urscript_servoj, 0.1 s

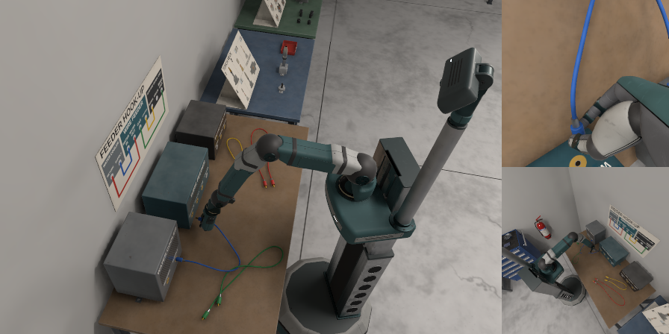R joints 12 70 86 1 -105, 639 -156 910, 33 -66 -67, 20 75 -64, 4, tips 16 34 124, 15 61 126, 6 46 63. Torso joints 872. Base. Camera 632 884 2438, -13 -65 -75, -99 15 4
servoj([0.2031, 1.2240, 1.4945, 0.0144, -1.8345])
rq_move(245)
set_thumb([0.016, 0.034, 0.124])
set_index([0.015, 0.061, 0.126])
set_middle([0.006, 0.046, 0.063])
set_torso([0.872])
set_base([0.000, 0.000, 0.0000])

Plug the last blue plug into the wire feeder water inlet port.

servoj([0.2251, 1.2337, 1.4798, -0.0021, -1.8700])
rq_move(254)
set_thumb([0.016, 0.048, 0.120])
set_index([0.018, 0.046, 0.121])
set_base([0.000, 0.000, -0.0004])
